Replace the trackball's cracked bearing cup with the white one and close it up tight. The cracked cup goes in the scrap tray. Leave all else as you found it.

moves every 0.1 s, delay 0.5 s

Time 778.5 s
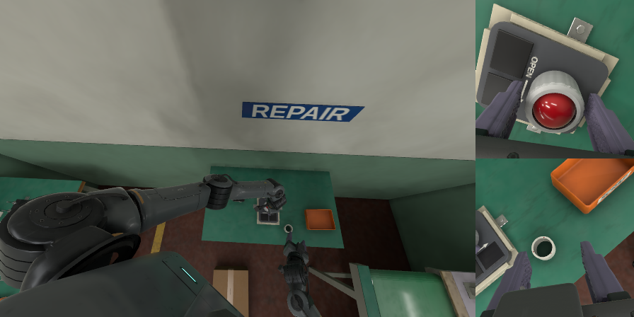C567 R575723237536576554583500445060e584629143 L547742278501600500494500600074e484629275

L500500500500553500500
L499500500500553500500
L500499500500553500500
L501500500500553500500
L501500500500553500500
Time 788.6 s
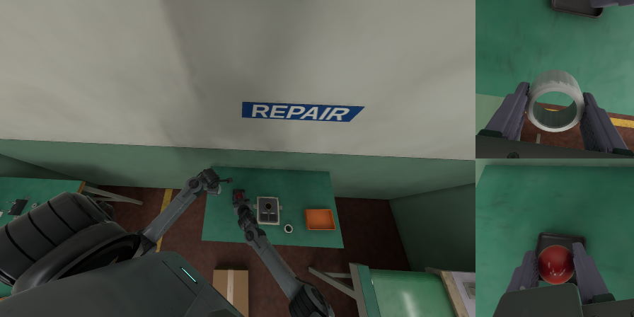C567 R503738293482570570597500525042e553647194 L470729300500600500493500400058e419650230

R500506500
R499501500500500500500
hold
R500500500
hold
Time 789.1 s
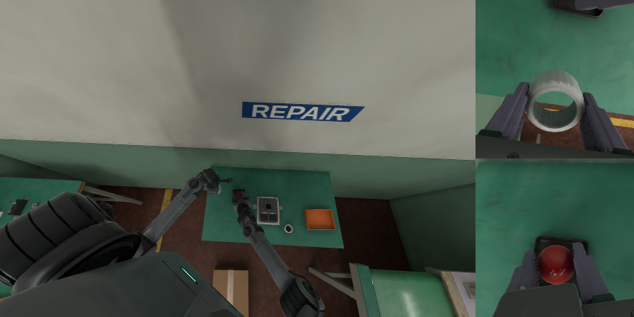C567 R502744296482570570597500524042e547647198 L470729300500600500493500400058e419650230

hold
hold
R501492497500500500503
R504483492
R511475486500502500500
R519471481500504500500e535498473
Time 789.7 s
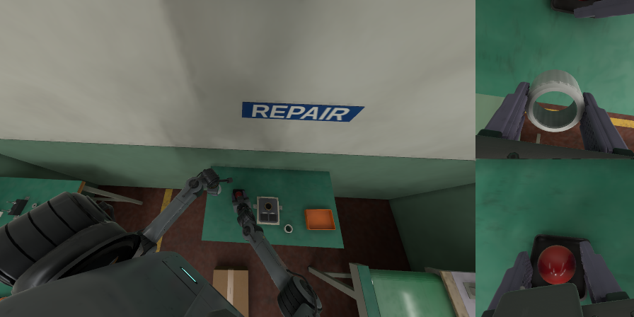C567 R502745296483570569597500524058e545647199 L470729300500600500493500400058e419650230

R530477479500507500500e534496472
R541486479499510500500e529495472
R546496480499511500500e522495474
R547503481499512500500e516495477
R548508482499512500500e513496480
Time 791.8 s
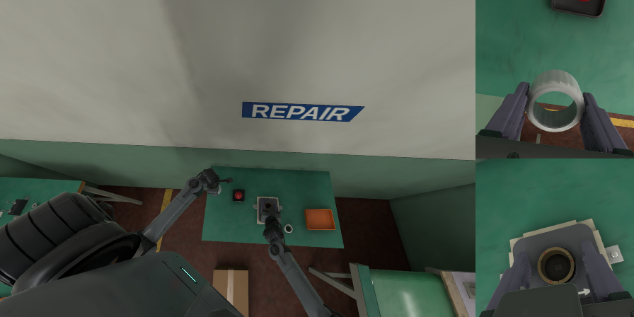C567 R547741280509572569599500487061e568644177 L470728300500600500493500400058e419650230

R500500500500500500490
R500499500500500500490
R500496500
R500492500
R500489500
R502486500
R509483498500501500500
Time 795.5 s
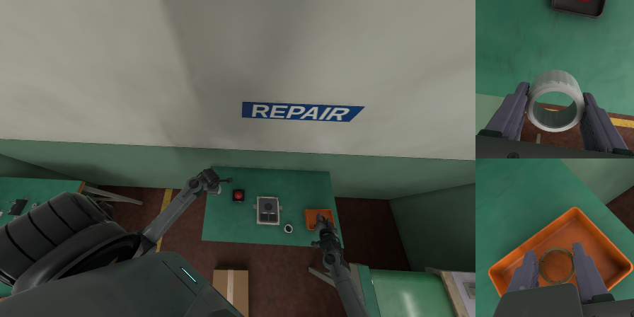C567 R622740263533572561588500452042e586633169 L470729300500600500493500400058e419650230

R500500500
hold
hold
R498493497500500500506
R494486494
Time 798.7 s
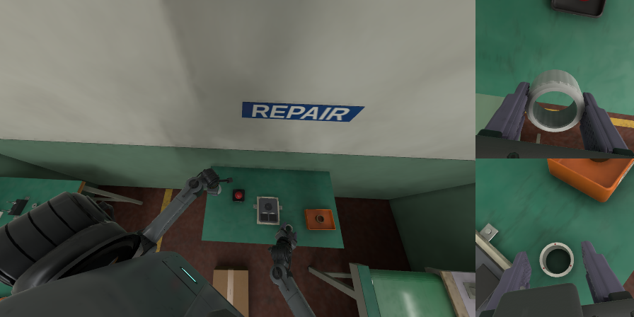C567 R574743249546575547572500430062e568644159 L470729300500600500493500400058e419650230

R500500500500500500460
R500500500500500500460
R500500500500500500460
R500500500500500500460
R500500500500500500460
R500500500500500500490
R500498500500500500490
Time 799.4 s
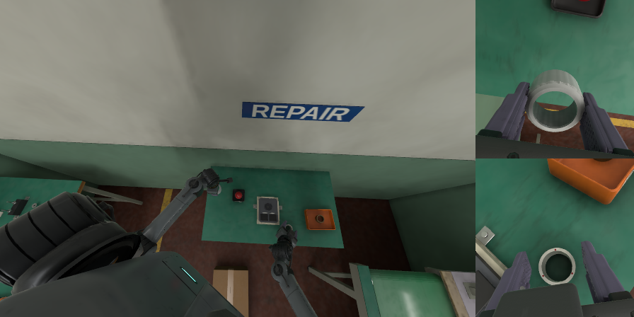C567 R575745250546575547572500430061e567644161 L470729300500600500493500400058e419650230

R500492500500500500490
R498485502500499500500
R492478509500495500500e513493496
R485475517500490500500
R480483524500486500500
R476493527500484500500
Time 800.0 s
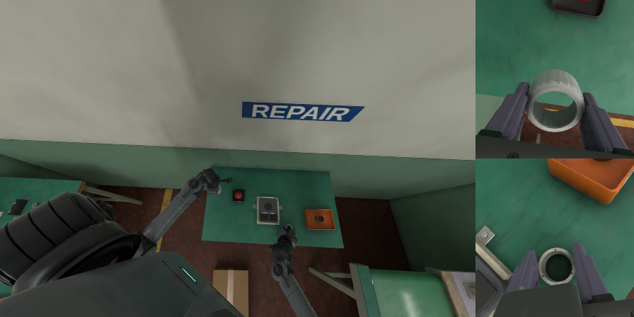C567 R575744250546575547572500430042e567644160 L470729300500600500493500400058e419650230

R474498529500483500500
R474501528500483501500
R475501527500484501500e503500518
R475501526500484500500e503500520
R476501526500484500500
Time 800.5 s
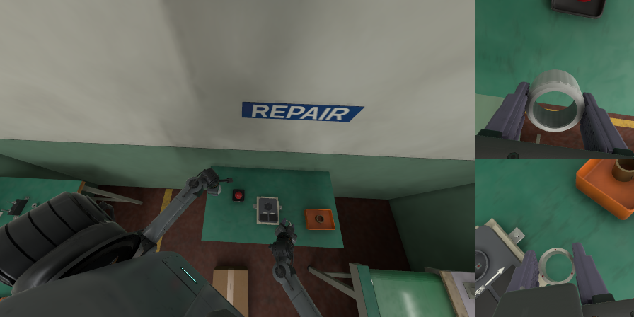C567 R570734256539575553581500441042e572642160 L470729300500600500493500400058e419650230

R477501524500485501500
R483501518500489500500
R489501511500493500500
R494500505500496500500
hold
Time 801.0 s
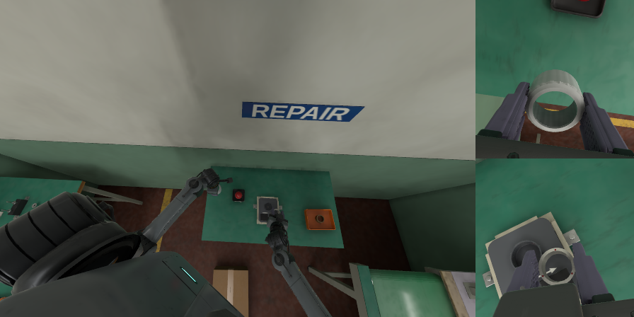C567 R555734272521575562595499469042e573642169 L470729300500600500493500400058e419650230

hold
hold
R500502500
R500505500
R500507500
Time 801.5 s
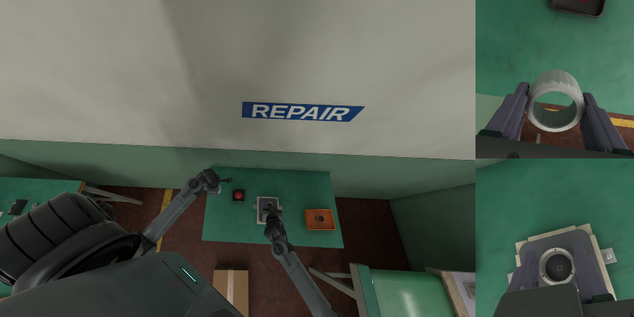C567 R547734280509575565599500487042e572643176 L470728300500600500493500400058e419650230

R500508500
R501509500
R500509500
R500509500
R500508500
R500504500
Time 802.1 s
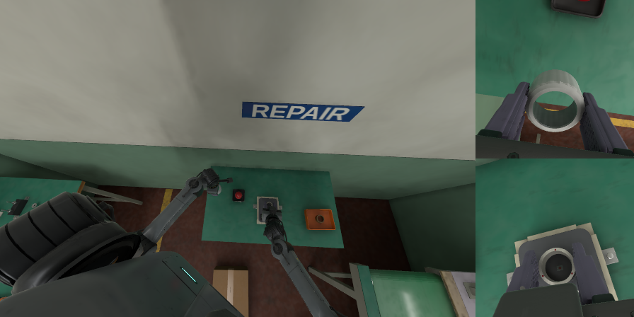C567 R547736280509575565599500487042e571643176 L470728300500600500493500400058e419650230

hold
hold
R500501500500500500518
hold
hold
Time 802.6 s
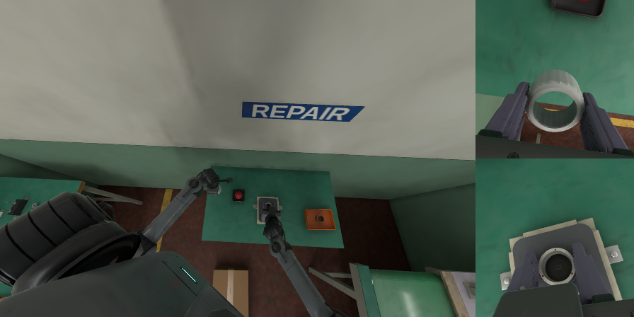C567 R547741280509575565599500487042e568644178 L470728300500600500493500400058e419650230

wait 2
R500499500
R499496499
R498490496
R490486497500497500500e509496495
R475486500501493500500e504498500
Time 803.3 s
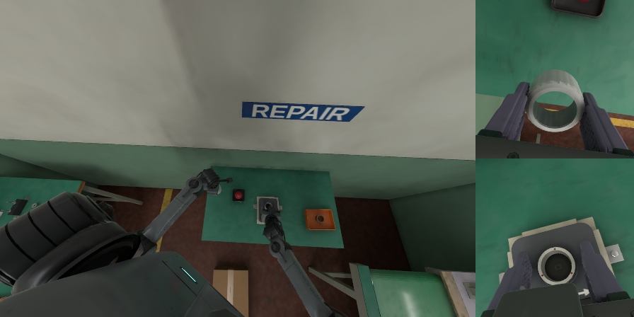C567 R547742280509575565599500487060e568644178 L470728300500600500493500400058e419650230

R462491506502491500500e495502505
R454499508503489500500e488505511
R453503511503488500500e484506516
R455504512503489500500e481505518
R455504512503489501500
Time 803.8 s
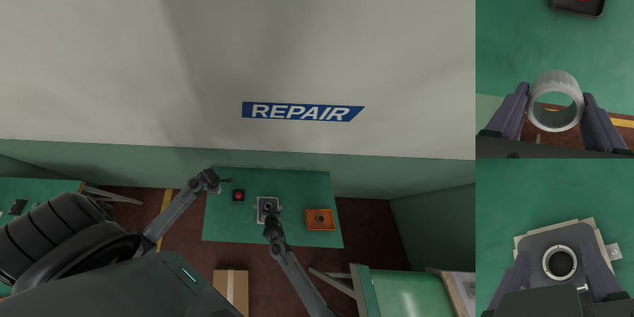C567 R545738279508575565599500489060e570643176 L470728300500600500493500400058e419650230

R456505511502489501500
R464504509502491500500
R474503506501493500500
R486502503500496500500
R496500502
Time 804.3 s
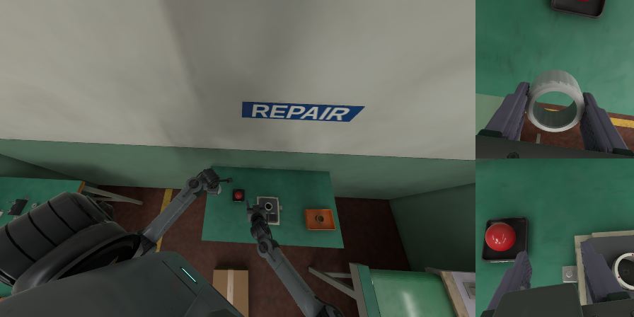C567 R521737284494572569600500509060e564646183 L470728300500600500493500400058e419649230

hold
R500500500
hold
R499502503
R498505507
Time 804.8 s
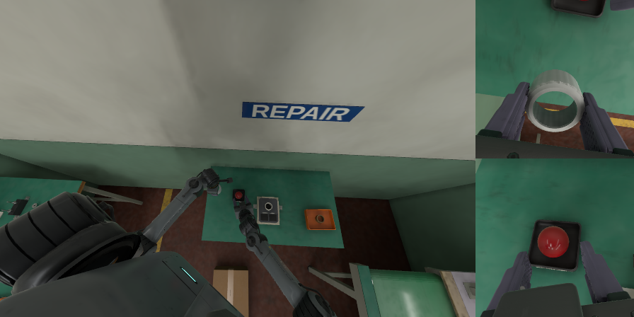C567 R504739288483570569597500524060e555647190 L470729300500600500493500400058e419650230

R497507512
R496509515
R496510514
R497509511
R498506507
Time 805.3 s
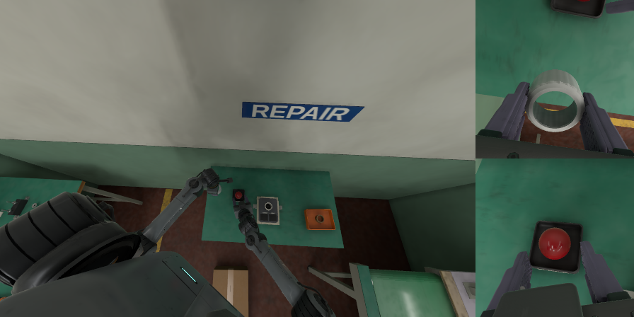C567 R504740289483570569597500524060e554647191 L470729300500600500493500400058e419650230

R500503503
hold
hold
hold
R500500500500500500460
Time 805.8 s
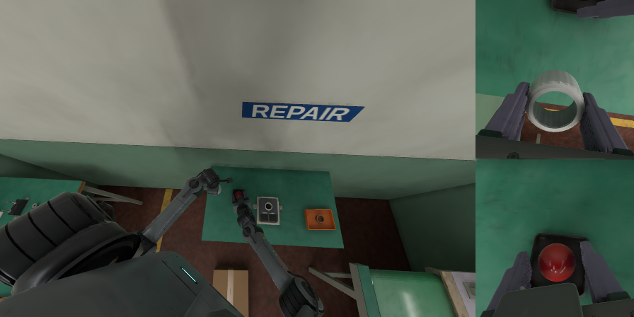C567 R502744296483570569597500524060e546647198 L470729300500600500493500400058e419650230

R500500500500500500460
R500500500500500500460
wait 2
R500500500500500500460
R500500500500500500490
R500500500500500500490
R500495499500500500490
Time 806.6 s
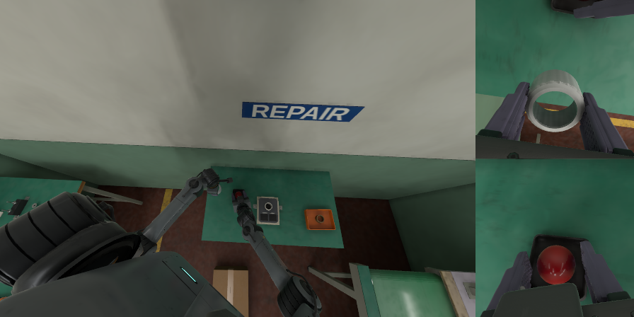C567 R502745296483570569597500524059e545647199 L470729300500600500493500400058e419650230

R501487499
R510481496500502500500e524499489
R525478491500506500500
R539482486500509500500
R545490483499510500500
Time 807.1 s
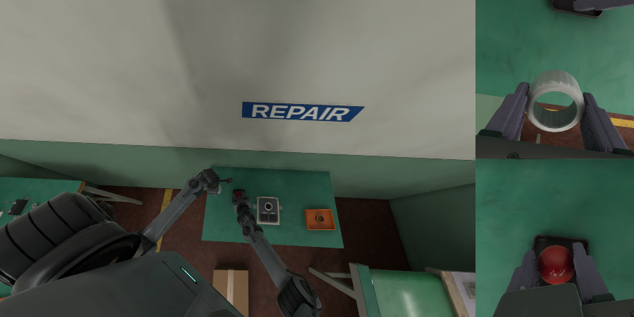C567 R502745296483570569597500524042e545647199 L470729300500600500493500400058e419650230

R547495482499511500500
R549498482499512500500e522495477
R549500482499512500500e520494480
R547499483499511500500e517494481
R539499485499509500500e513495483
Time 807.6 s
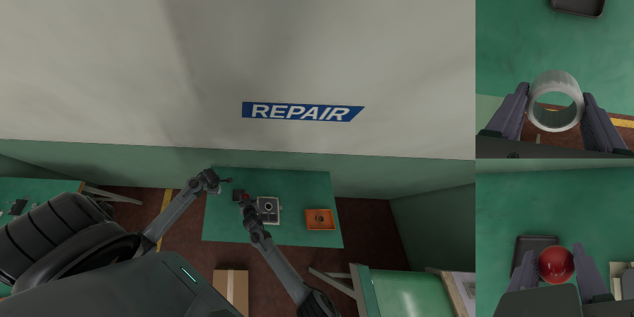C567 R515735291490571570599500514042e558646190 L470728300501600500493500400058e419650230

R528500489500507500500e509496488
R516500494500504500500
R506500498500502500500
R502500499
hold
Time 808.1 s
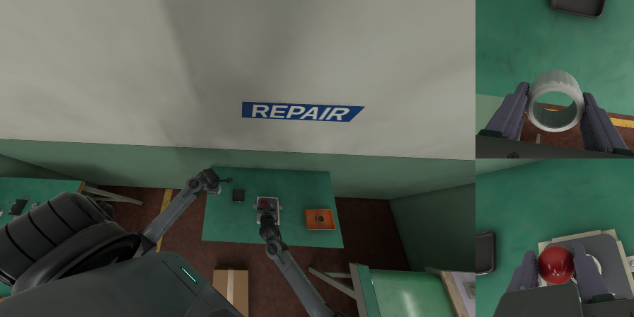C567 R541734282505572569600500493042e570644178 L470729300500600500493500400058e419650230

hold
R500505502
R500510503
R500510503
R500509502500500500518
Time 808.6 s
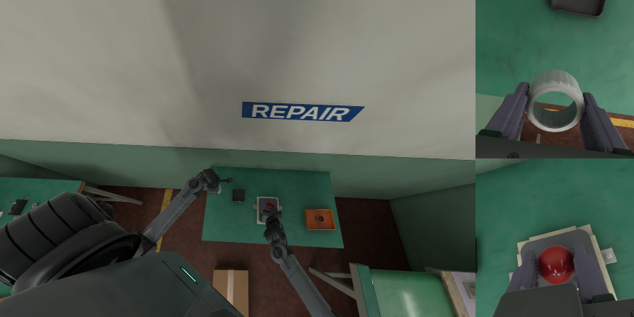C567 R547734279509572569599500487042e572643174 L470729300500600500493500400058e419650230

hold
hold
R500500500
hold
hold
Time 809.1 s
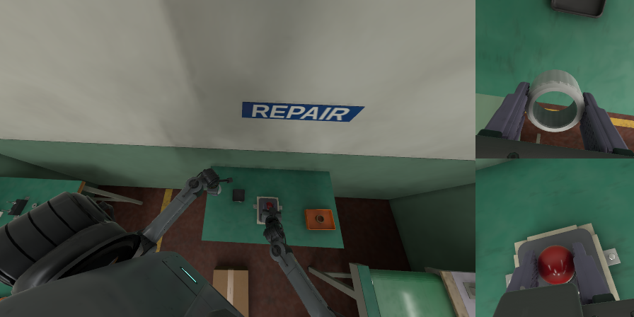C567 R547738280509572569599500487042e570643176 L470729300500600500493500400058e419650230

hold
hold
R499493494 L509500498500502500500
R499485486 L519499495500505500500
R505478474499503500500 L532498490500509500500
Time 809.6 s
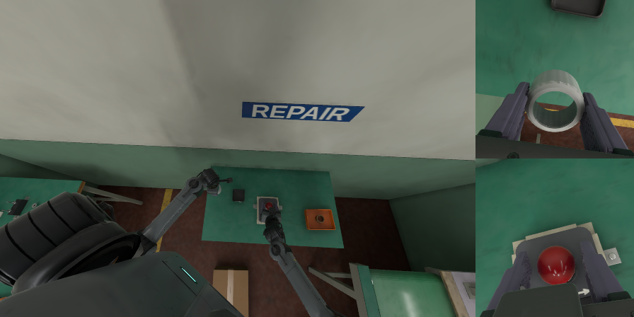C567 R547738280509572569599500487060e570644177 L470729300500600500493500400058e419650230

R510473465499505500500 L542498487500511500500
R519477460499509500500e519485465 L547498486500512500500
R527483458499512500500e516485467 L550498486500513500500
R533490458498515501500e512486468 L550498486500514500500
R536496458498516501500e509486471 L549498485500513500500
R537498459498516500500e507486475 L549497485500513499500
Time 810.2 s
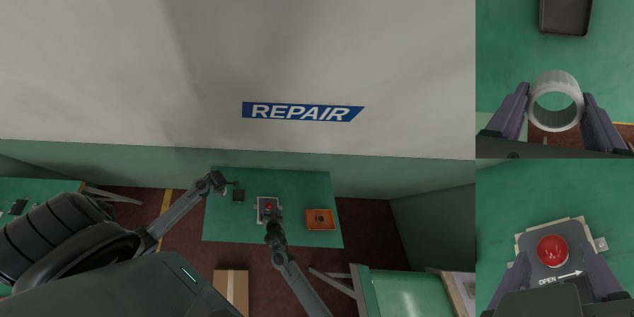C567 R548731272511573568599500484060e574642170 L480728297500600500483500401058e419650233

R535498462498516501500e507487477 L550497486500513499500
R527499471499512501500e505490483 L550498486500513500500
R519499480499508500500e503493489 L550497485500514500500
R509499490e501496495 L549497486500513500500
R502500497500502500500e500499499 L547499486500513500500
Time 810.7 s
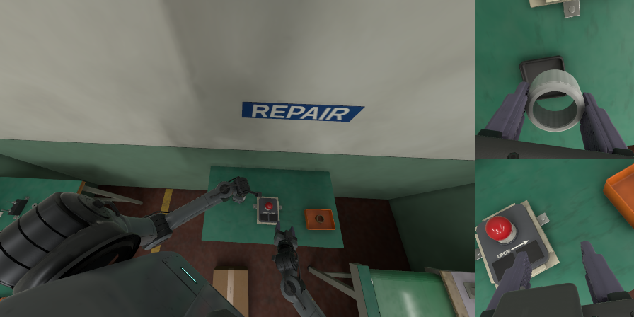C567 R564724249526575561592500460060e582634151 L507727289500600500459500409058e429652246

L542504488500511499500
L533510491499509499500
L517520495
L505527498e515493509
L499524500
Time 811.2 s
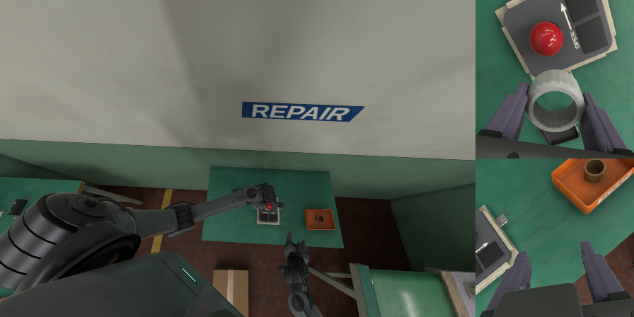C567 R575723237535577554584500445060e585628143 L535726281499600501438500422058e449650255

L499517501
L501514500
L500512499
L500506500
hold
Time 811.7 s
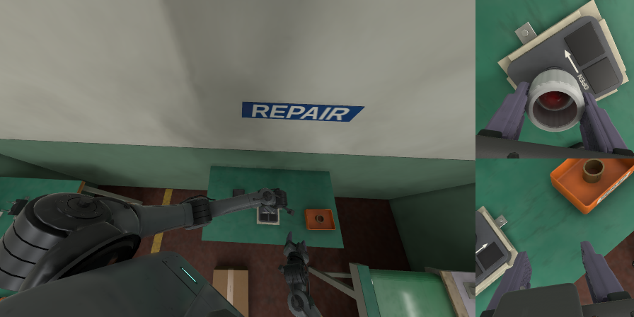C567 R575723237535576554583500445060e584628143 L546736278500600500429500429058e466645260

hold
L500501500500512500500
L500501500500525500500e502496512
L500501500500538500500
L500501500500549500500
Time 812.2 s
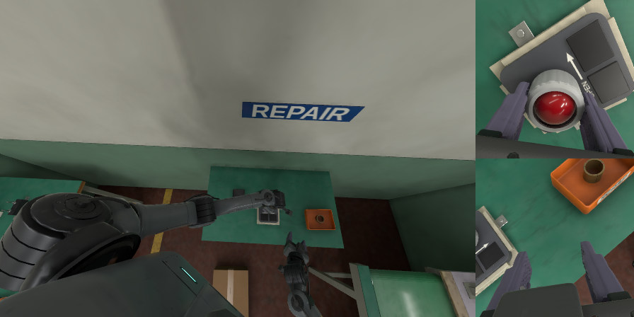C567 R575723237535576554583500445060e584628143 L547741278500600500430500429058e469643261

L500501500500554500500
L499501500500555500500e511488517
L499501500500555500500
L499501500500554500500
L499501500500554500500
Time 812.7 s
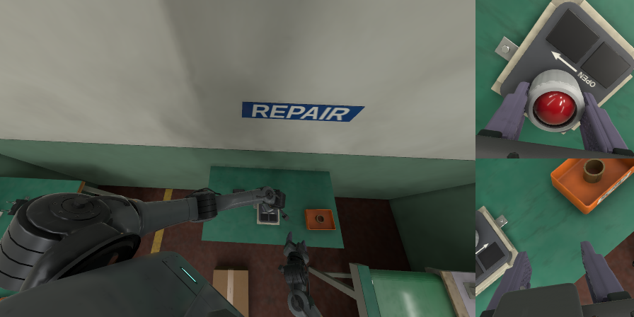C567 R575723237535576554583500445060e584628143 L547741278500600500406500467058e471641265

L499501500500554500500e514486508
L499501500500554500500
L499501500500554500500
L499500500500554500500
L499500500500554500500
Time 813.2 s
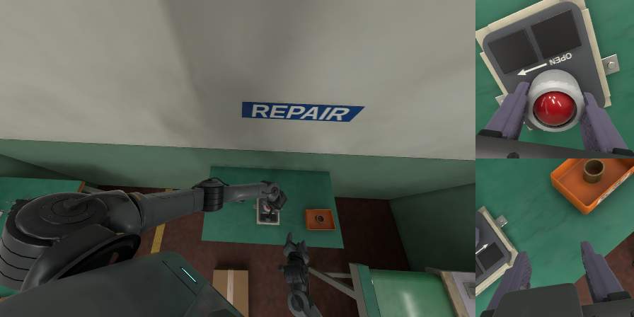C567 R575723237535576554583500445060e584628143 L547741278500600500424500565058e477635273

L500500500500553500500
L500500500500553500500
L500500500500554500500
L500500500500554500500
L500500500500554500500
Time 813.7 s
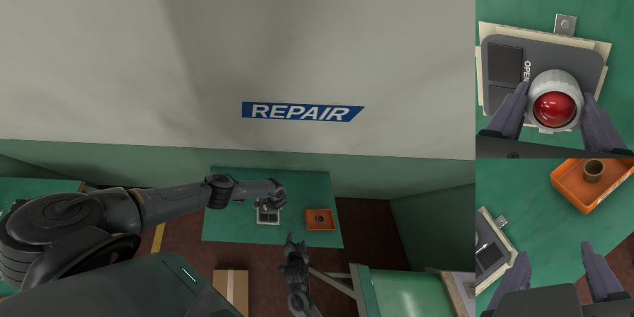C567 R575723237535576554583500445060e584628143 L547742278500600500518500598058e484629275

L500500500500554500500
L500500500500554500500
L500500500500554500500
L500500500500554500500
L500500500500552500500
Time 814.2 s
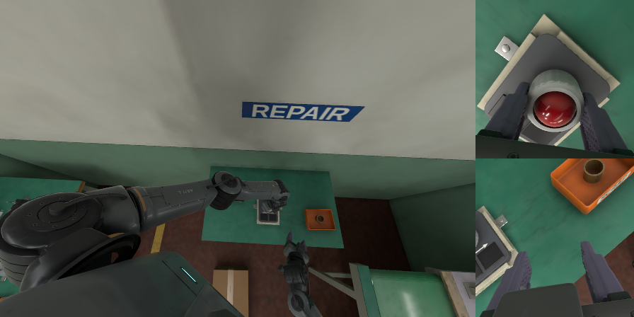C567 R575723237535576554583500445060e584628143 L547742278500600500594500535058e489625275

L500500500500542500500
L500500500500530500516e500500499
L500500500500516500500
L500500500500505500500
hold
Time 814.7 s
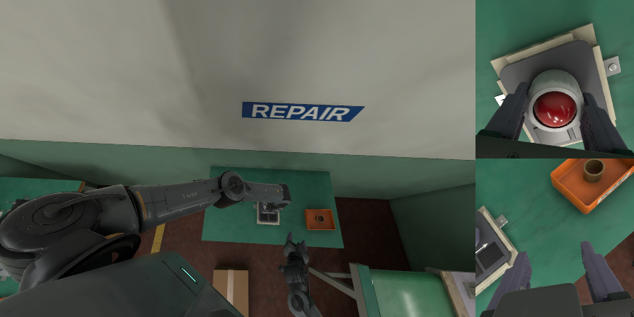C567 R575723237535576554583500445060e584628143 L546742278500600500578500437058e492621275

hold
hold
L500500500500496500500
L500500500500477500500
L500500500500457500500
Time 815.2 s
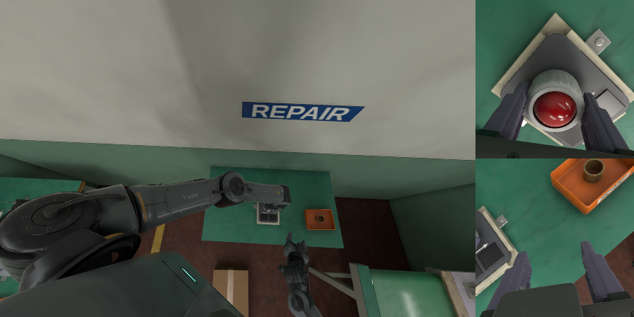C567 R575723237535576554583500445060e584628143 L546742278500600500549500413068e493621275

L500500500500448500500
L500500500500446500500
L499500501500445500500
L499500500500446500500
L500500500500446500500
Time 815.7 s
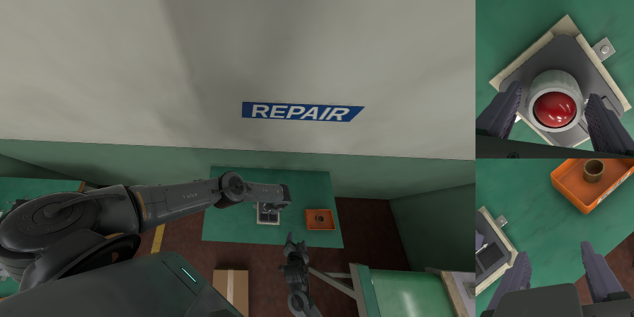C567 R575723237535576554583500445060e584628143 L547742278500600500568500427074e492621274

L501500500500446500500
L501500500500447500500
L500501500500446500500
L499501500500446500500
L500500500500446500500
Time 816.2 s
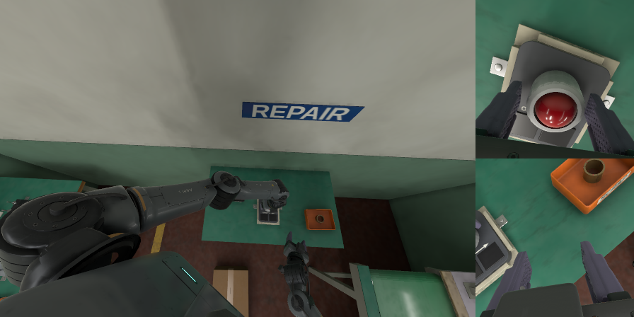C567 R575723237535576554583500445060e584628143 L546742278500600500598500522074e488625275

L500500500500447500500
L500500500500447499500
L500500500500446499500
L500500500500446500500e489511492
L501500500500447500500
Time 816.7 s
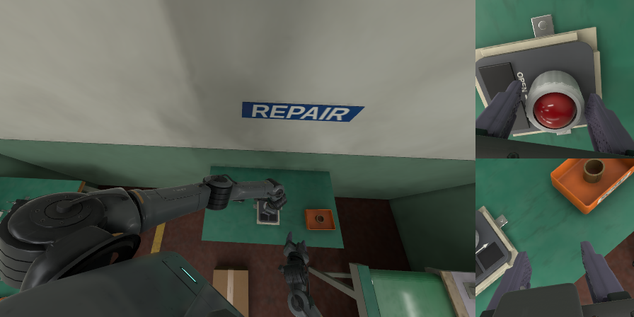C567 R575723237535576554583500445060e584628143 L546742278500600500530500595074e483630275

L501500500500447500500
L499501499500446500500
L500500499501446500500
L500500500501447500500
L500500500500447499500e496505489
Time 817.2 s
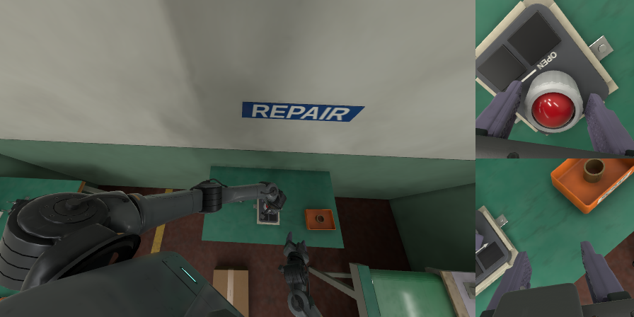C567 R575723237535576554583500445060e584628143 L547742278500600500433500574074e476636272

L500500500500447499500e498501497
L501500501501450500500e500500500
L501500500500469500500
L500500500500490500500
L500500500
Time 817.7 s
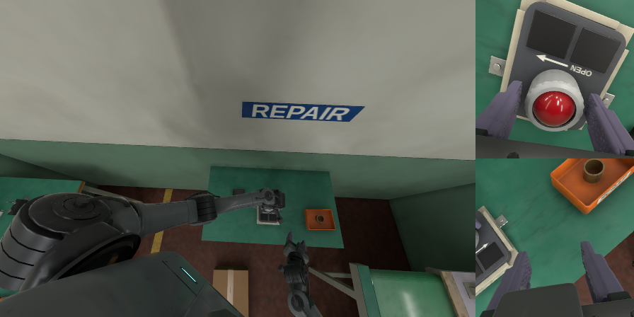C567 R575723237535577554583500445060e584628143 L546742277500600500402500480074e470642263

hold
L500500500500500500460
L500500500500500500460
L500500500500500500460
hold
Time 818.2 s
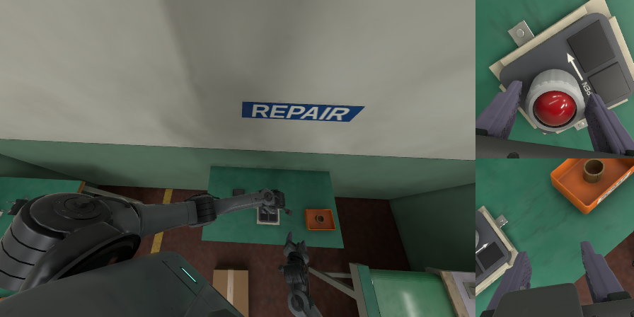C567 R575723237535576554583500445060e584628143 L546742278500600500430500429074e470643261

L500500500500500500460
L500500500500500500490
L500500500500502500490
L500500500500511500490
L500500500500523500500
L500500500500536500500e504494515
